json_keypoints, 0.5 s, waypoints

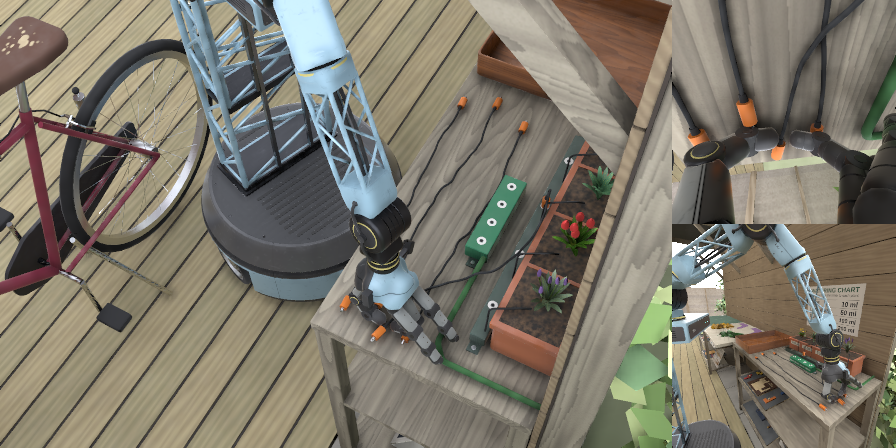R 765 -282 6, 19 -13 -97, 94 31 14, 12, tips 0 -19 158, 30 125 157, 0 17 159, -30 125 157. Camera 1364 -740 1506, -47 29 -83, 62 78 -8
{"arm": {"points": [743.0, -267.3, 123.4, 750.5, -287.4, 4.3, 780.3, -277.5, 8.7], "thumb": [0.0, -18.5, 157.6], "index": [30.3, 124.6, 156.7], "middle": [0.0, 16.5, 159.2], "ring": [-30.3, 125.0, 156.5]}}

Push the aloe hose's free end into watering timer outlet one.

{"arm": {"points": [743.1, -266.6, 117.4, 754.4, -285.3, -1.0, 773.2, -279.1, 1.5], "thumb": [0.0, -13.1, 157.9], "middle": [0.0, 11.3, 160.5], "ring": [-30.3, 124.3, 157.0]}}
